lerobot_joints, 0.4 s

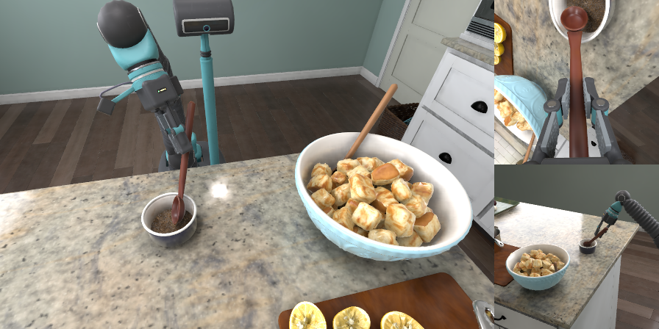R joints 4 14 39 19 101 -114, 581 41 1065, 43 29 -86, -77 -39 -51, 16. Torso joints 149. Camera 1031 68 1401, -72 18 -67, 22 97 2
{"j1.pos": 3.7, "j2.pos": 13.9, "j3.pos": 39.4, "j4.pos": 18.8, "j5.pos": 100.8, "j6.pos": -113.8, "grip.pos": 17, "t1.pos": 148.7}

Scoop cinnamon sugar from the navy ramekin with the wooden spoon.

{"j1.pos": 13.2, "j2.pos": 12.3, "j3.pos": 47.6, "j4.pos": 36.2, "j5.pos": 98.8, "j6.pos": -114.6, "grip.pos": 0, "t1.pos": 148.7}
